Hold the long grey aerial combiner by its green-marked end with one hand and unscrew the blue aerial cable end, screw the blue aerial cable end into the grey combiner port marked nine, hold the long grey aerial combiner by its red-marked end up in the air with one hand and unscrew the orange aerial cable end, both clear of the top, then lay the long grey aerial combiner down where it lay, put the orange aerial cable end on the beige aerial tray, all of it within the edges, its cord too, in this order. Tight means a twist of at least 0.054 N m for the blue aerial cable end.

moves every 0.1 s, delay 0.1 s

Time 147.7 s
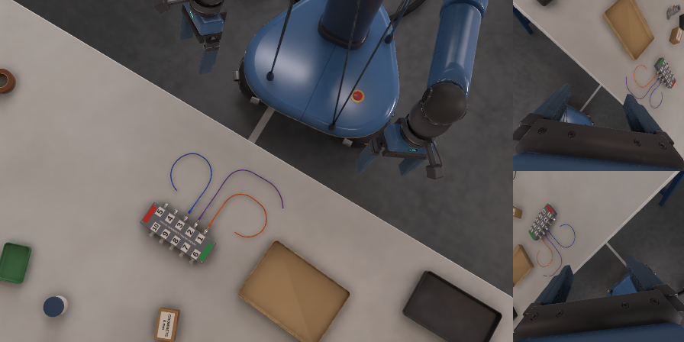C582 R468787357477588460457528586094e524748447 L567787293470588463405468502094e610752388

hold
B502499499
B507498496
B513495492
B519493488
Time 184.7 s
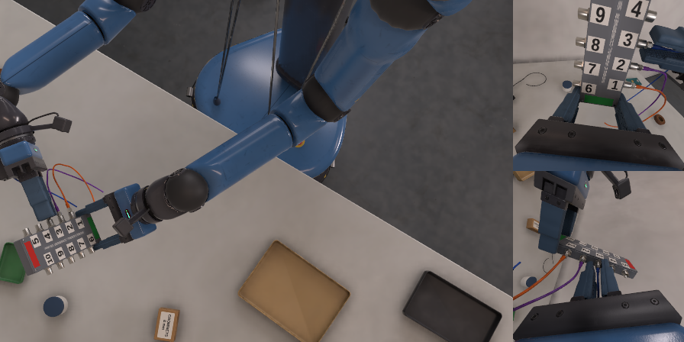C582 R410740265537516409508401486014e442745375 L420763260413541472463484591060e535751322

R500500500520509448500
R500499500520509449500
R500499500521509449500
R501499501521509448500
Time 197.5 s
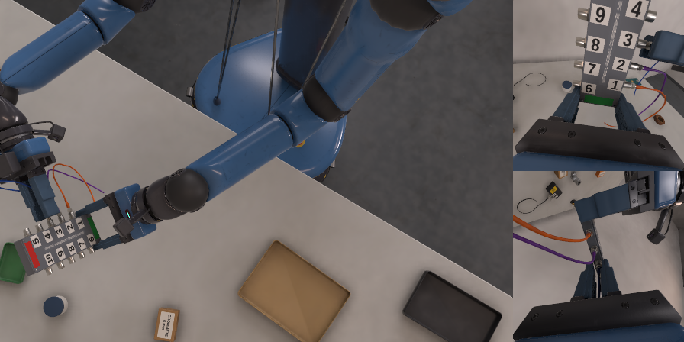C582 R410740265538516409579443523014e442745375 L420763260413541472463484591060e535751322

R501499500520509448500
R501499500520509448500
R500499500521509449500
R500500501521509449500
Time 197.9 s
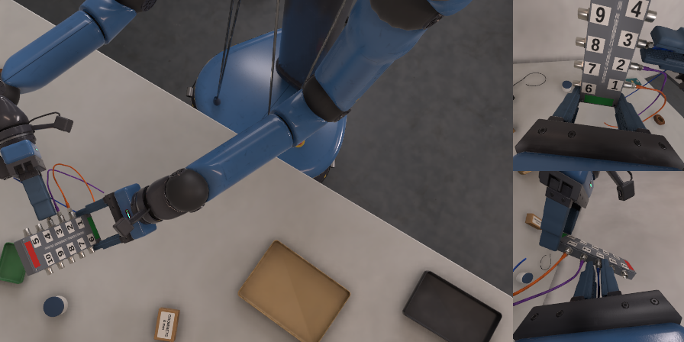C582 R410740265537516408514402489014e443745375 L420763260413541472463484591060e535751322

R500499501520509449500
R500499500520509448500
R500499500521509448500
R501500501521509449500
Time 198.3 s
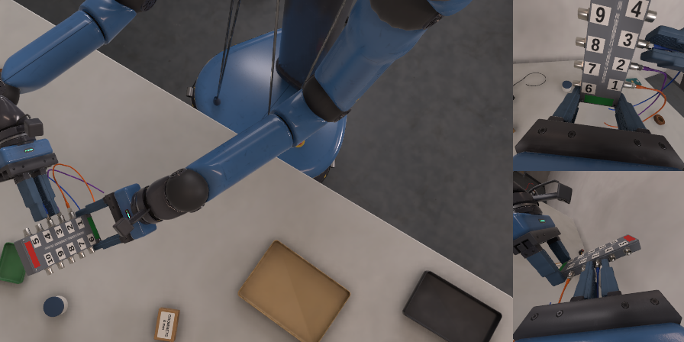C582 R410740265537516408447423465014e443745375 L420763260413541472463484591060e535751322

R501500501521510449500
R500500500521510448500
R500499500520509449486
R500499501514506464500
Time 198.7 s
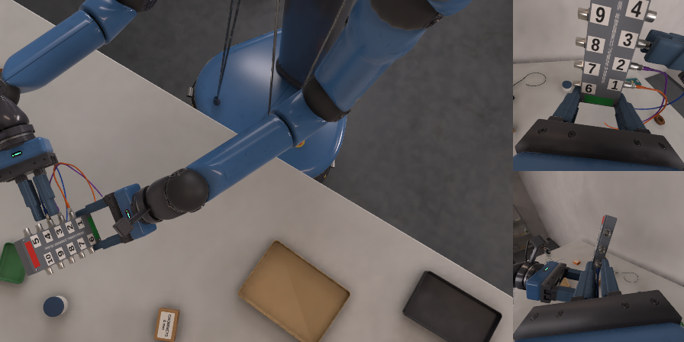C582 R410740265536517408407498463014e443745376 L420763260413541472463484591060e535751322

R500500501506503485500
hold
R501499500
hold
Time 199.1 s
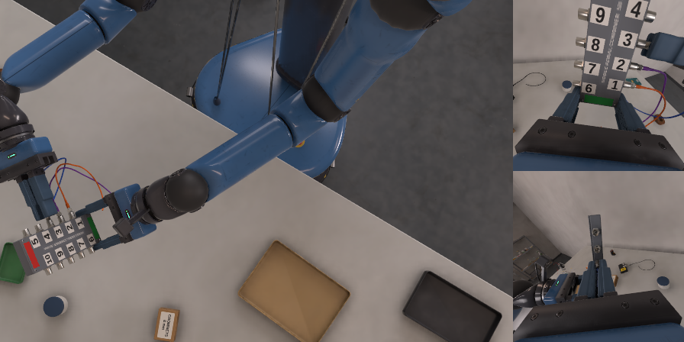C582 R410740265536517408410532470007e443745376 L420763260413541472463484591060e535751322

hold
hold
hold
hold
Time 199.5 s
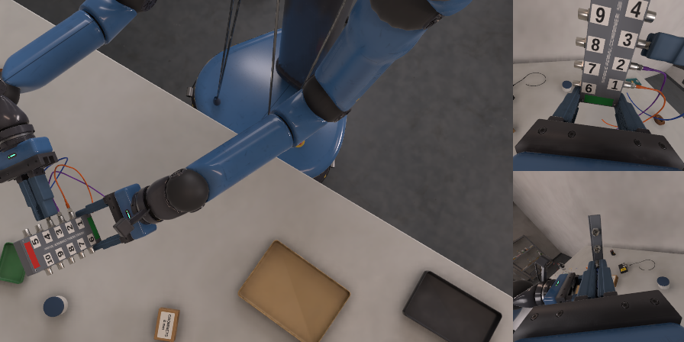C582 R410740265536517408410532470007e443745376 L420763260413541472463483591060e536751322

hold
hold
hold
hold
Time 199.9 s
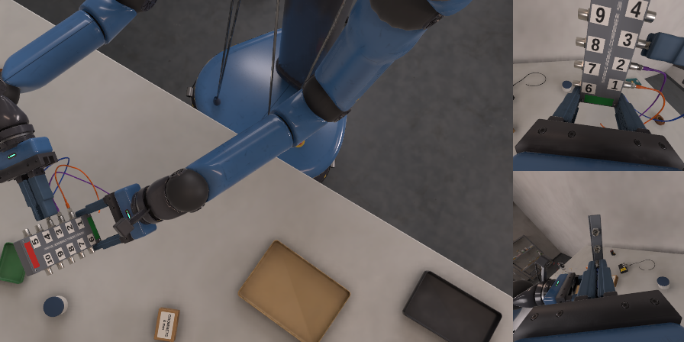C582 R410740265536517408410532470007e443745376 L420763260413541472463483591060e536751322

hold
hold
hold
hold
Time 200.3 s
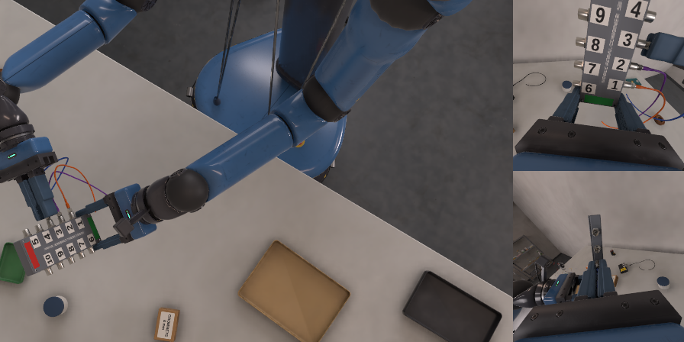C582 R410740265536517408410532470007e443745376 L420763260413541472463483591060e536751322

hold
hold
hold
hold
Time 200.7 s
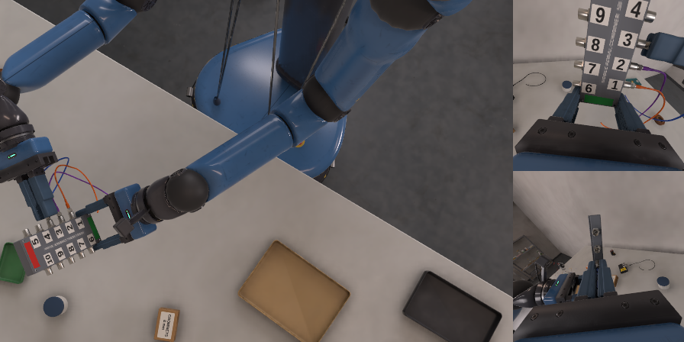C582 R410740265536517408410532470007e443745376 L420763260413541472463483591060e536751322

hold
hold
hold
R501499500491496522500
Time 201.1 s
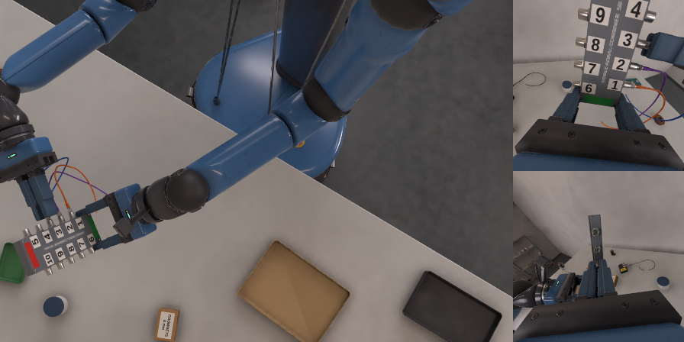C582 R410740265536517408410532470007e443745376 L420763260413541472463483591060e536751322

R501499500483492543500
R500500500480491548500
R500500501480491549500
R500499501480492550500
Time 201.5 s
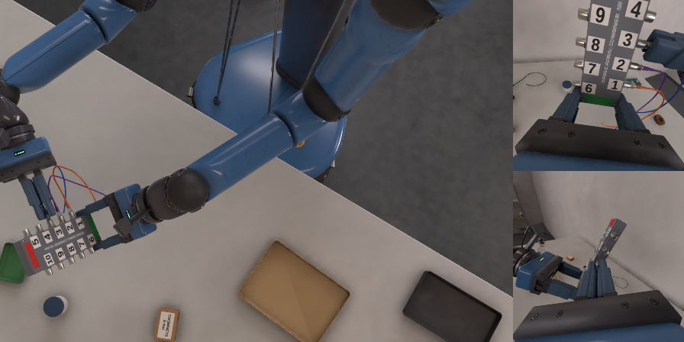C582 R410740265537516408414468460007e443745376 L420763260413541472463483591060e536751322

R501499500480491550500
R501499500480491549500
R501499500480491549500
R500499500480491550500
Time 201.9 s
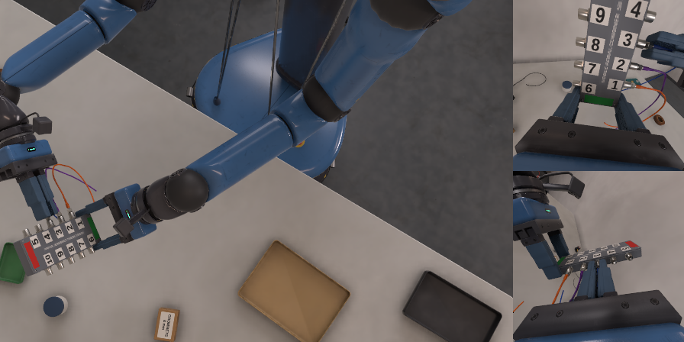C582 R410740265537516408461413469007e443745376 L420763260413541472463483591060e535751322

R500499500480491550500
R500499501480492549500
R501499501480492549500
R501499500480491550500
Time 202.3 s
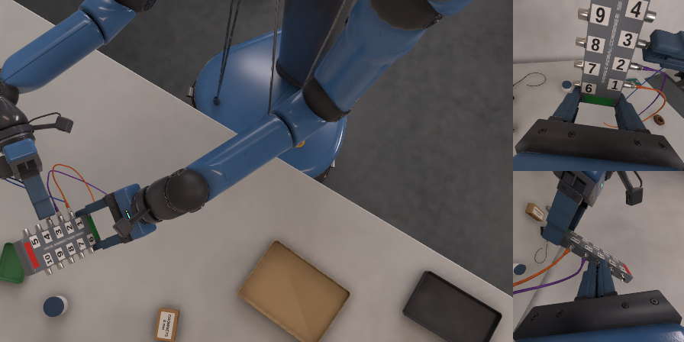C582 R410740265537516409544410503007e442745375 L420763260413541472463483591060e535751322

R501499500480491550500
R500499500480491550500
R500500500480491550500
R500500500480492549500
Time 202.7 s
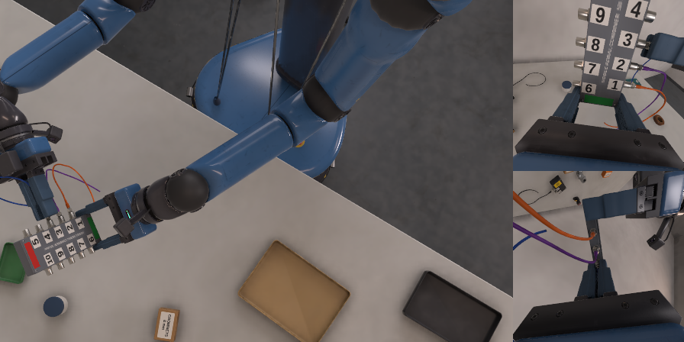C582 R410740265538516409588462530007e442745375 L420763260413540472463483591060e536751322

R501499501480492549500
R501499501480491550500
R501499501482492546500
R500499501489495528500
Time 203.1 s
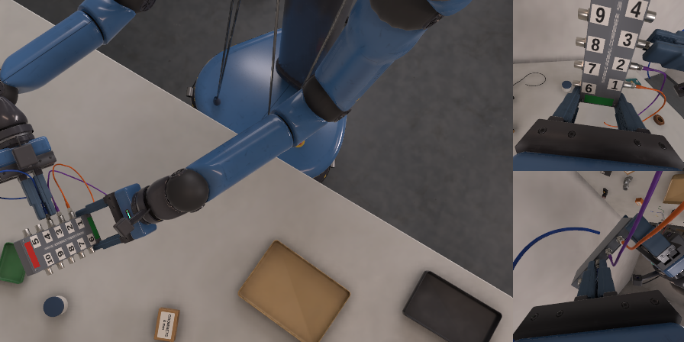C582 R410740265538517409576550541007e442745375 L420763260413541472463483591060e536751322

R500499502496498510500
hold
R500499502
R500499502
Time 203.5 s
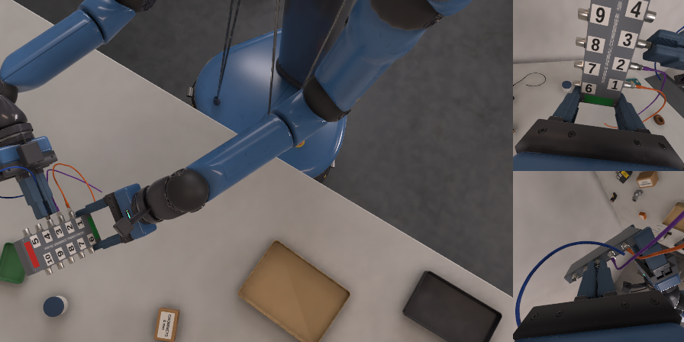C582 R410740266537517409565565539007e442745375 L420763260413541472463483591060e536751322

hold
hold
hold
hold
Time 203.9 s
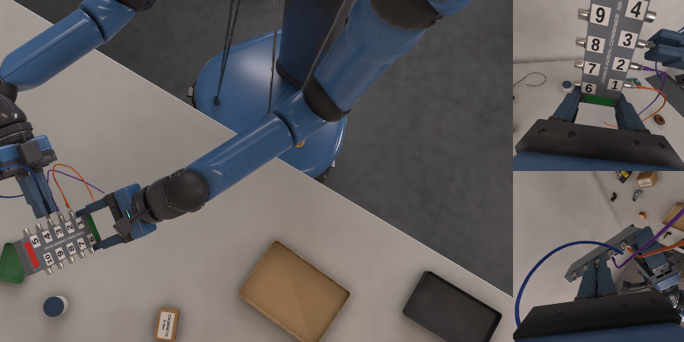C582 R409740266537517409565565539007e442745376 L420763260413541472463484591060e536751322

hold
hold
hold
hold
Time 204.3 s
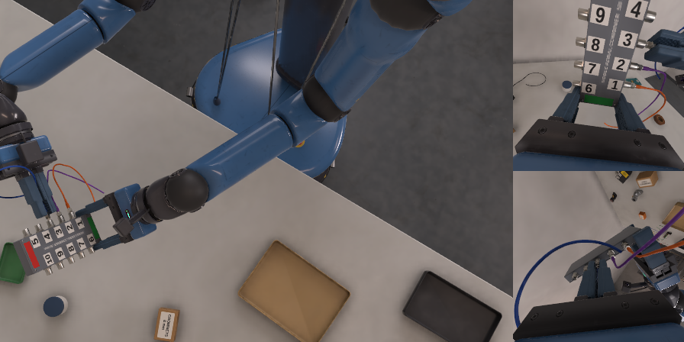C582 R409740266537517409565565539007e442745376 L420763260413541472463484591060e535751322

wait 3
R499499502
R498499505
R497498510
R495497514500500499500 L501499500499500500500
R494497518501500497500 L504501496495501498500
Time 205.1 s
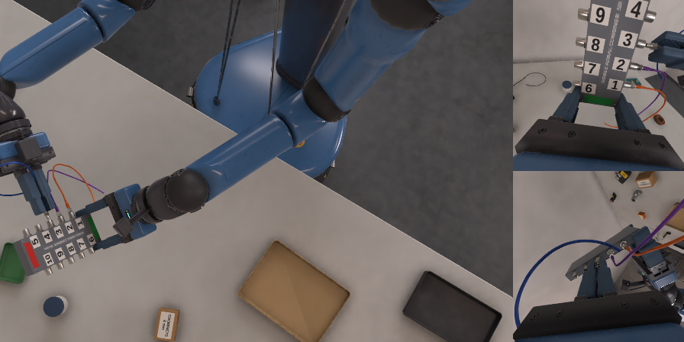C582 R408740268537517409565565539007e442746377 L420763260413541472463484591060e535751322

R494498519502501495500 L507503490491502497500
R496499516503502491500 L511505484486502495500
R498499512505502487500 L515506478481503492500
R501501506507502484500 L518505472476505489500
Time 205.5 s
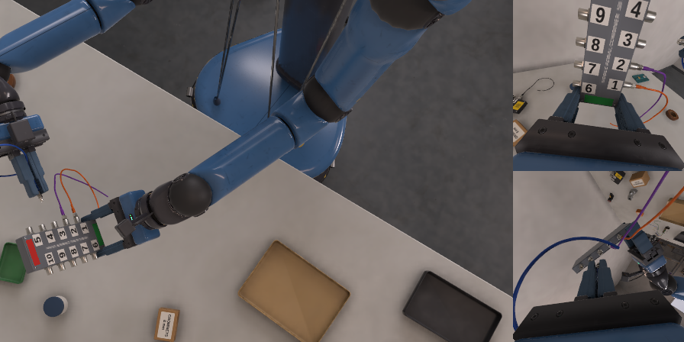C582 R406739275537517409570560540007e443747380 L422764257414542470465494593060e536751322

R503503501508503482500 L520504469473506488500
R504504499508503481500 L519500469472507487500
R504504499508503480500 L517496470471507487500
R504504499508503480500 L514491472471508487500
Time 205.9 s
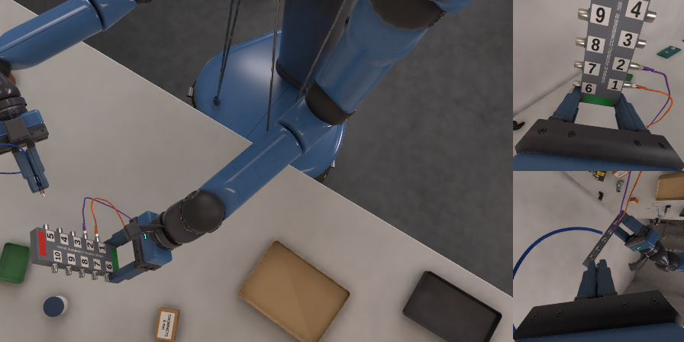C582 R406740277538517409585531542007e444747381 L431767243419543460478541588060e537750320

R504504499508504480500 L512487474472508487500
R504504499509504480500 L510483475472508487500
R504504499509504480500 L508481477472509487500
R504504498509504479500 L505478480473510488500
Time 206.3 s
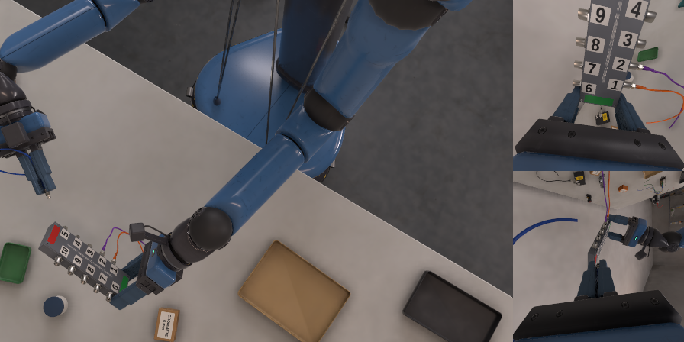C582 R408742276538517409592497538007e445748381 L436762230423541451502578562060e536750317

R504504498508504479500 L502476483473510488500
R504504498508503480500 L499475486473510487500
R504504498509503480500 L497474489473510487500
R503504498509504480500 L494474493474511487500
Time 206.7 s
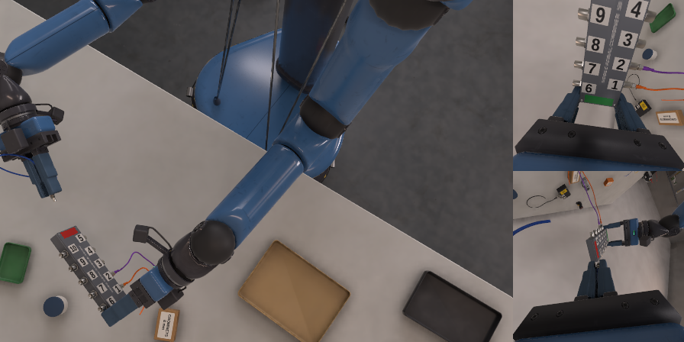C582 R410744276538517409589467531007e446748382 L437753223423535447524593527060e533748313

R503504499509504480500 L491474497474512487500
R503504499509504480500 L489476501474513487500
R504505498509504480500 L486477505474514487500
R504505498509504480500 L484480510475515487500
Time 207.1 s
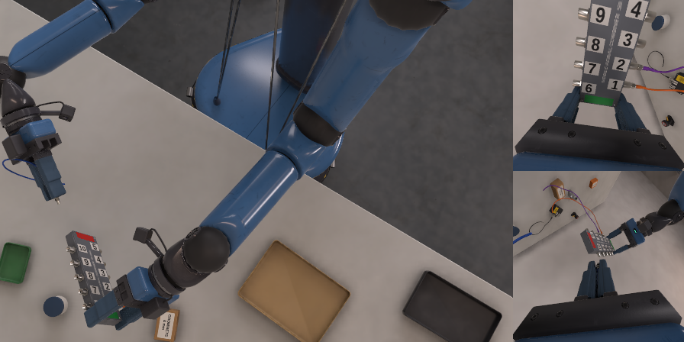C582 R411746274539518410573434518007e446748381 L433741220420530448547585476060e530747309

R503504498508505480500 L482482514476515487500
R503504498508505481500 L481485519476516487500
R503504498508504482500 L480488522476517487500
R503504496507503483500 L481492523478516488500
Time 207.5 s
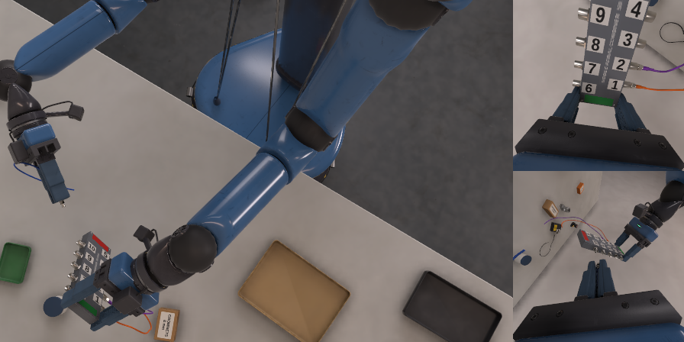C582 R412748273538518409553415505007e447748382 L427734225416529455553560440060e526745307

R504504493506503485500 L482495523482515490500
R506504489505503489500 L486497520486512493500
R507505486504502493500 L491498514490509495500
R508504484502501496500 L496499508495505497500
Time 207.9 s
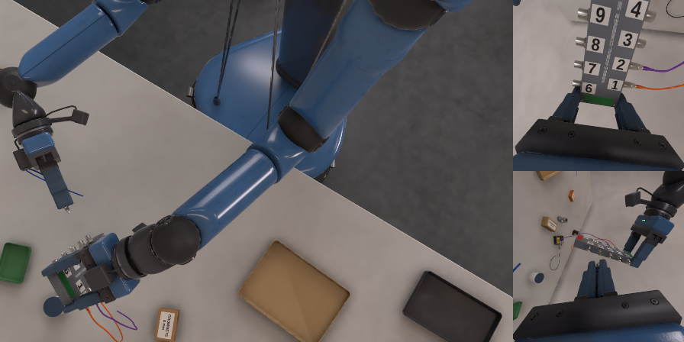C582 R414751270538519409528404492007e447748380 L417732236411532467541525413060e523744306

R508503485 L499499504
R506502489 L500499502500501500500
R503501493
L501499500499500500500
